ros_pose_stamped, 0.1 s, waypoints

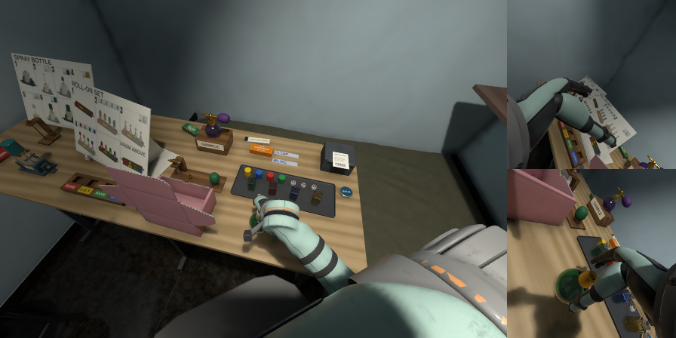R 337 -179 75, 2 -2 -100, 99 -16 2, 79, tips 13 -7 104, 18 85 105, 3 86 106. L 424 330 381, 67 -73 -14, -75 -66 -11, 81, tips 13 10 103, 20 -89 104, 5 -89 105. Base. Head -24 48. Camera 87 -31 653, 57 -27 -77, -41 -91 2
right_pose: {position: {x: 0.3369, y: -0.1786, z: 0.0745}, orientation: {x: 0.761, y: 0.649, z: 0.001, w: 0.013}}
right_gripper: {position: 0.0794}
right_thumb: {thumb_x: 0.0127, thumb_y: -0.0067, thumb_z: 0.1044}
right_index: {index_x: 0.0178, index_y: 0.0852, index_z: 0.1054}
right_middle: {middle_x: 0.0030, middle_y: 0.0855, middle_z: 0.1056}
left_pose: {position: {x: 0.4240, y: 0.3297, z: 0.3813}, orientation: {x: 0.673, y: -0.342, z: 0.613, w: 0.232}}
left_gripper: {position: 0.0806}
left_thumb: {thumb_x: 0.0127, thumb_y: 0.0103, thumb_z: 0.1033}
left_index: {index_x: 0.0198, index_y: -0.0889, index_z: 0.1043}
left_middle: {middle_x: 0.0055, middle_y: -0.0894, middle_z: 0.1053}
base: {forward: 0.0000, left: 0.0000, turn_left: 0.000}
head: {pan: -0.421, tilt: 0.837}

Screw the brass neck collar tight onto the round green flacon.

right_pose: {position: {x: 0.3369, y: -0.1781, z: 0.0747}, orientation: {x: 0.761, y: 0.649, z: 0.001, w: 0.013}}
right_gripper: {position: 0.0806}
right_thumb: {thumb_x: 0.0128, thumb_y: -0.0075, thumb_z: 0.1043}
right_index: {index_x: 0.0178, index_y: 0.0873, index_z: 0.1046}
right_middle: {middle_x: 0.0031, middle_y: 0.0868, middle_z: 0.1054}
left_pose: {position: {x: 0.4239, y: 0.3302, z: 0.3812}, orientation: {x: 0.672, y: -0.343, z: 0.614, w: 0.231}}
left_thumb: {thumb_x: 0.0127, thumb_y: 0.0102, thumb_z: 0.1033}
left_index: {index_x: 0.0198, index_y: -0.0890, index_z: 0.1043}
left_middle: {middle_x: 0.0050, middle_y: -0.0895, middle_z: 0.1053}
head: {pan: -0.418, tilt: 0.836}
